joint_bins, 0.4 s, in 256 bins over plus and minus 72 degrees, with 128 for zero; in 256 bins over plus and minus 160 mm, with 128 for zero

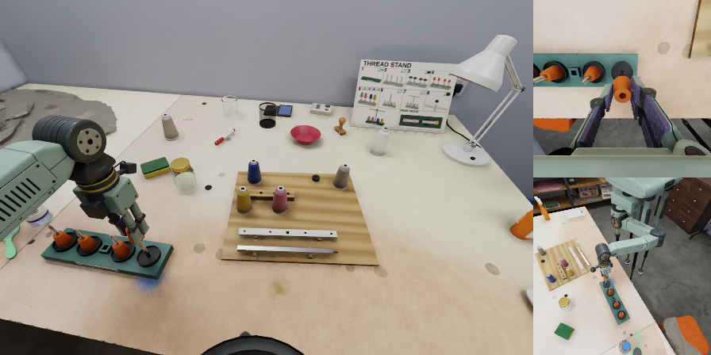R joints -91 100 80 112 77 95 -5, 598 246 895, 0 0 -100, -32 -95 0, 28. Torso joints 611. Base. Camera 238 -12 1347, 73 -11 -67, -15 -99 0

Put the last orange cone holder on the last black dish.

128 125 133 130 133 124 127 0 128 128 128 128
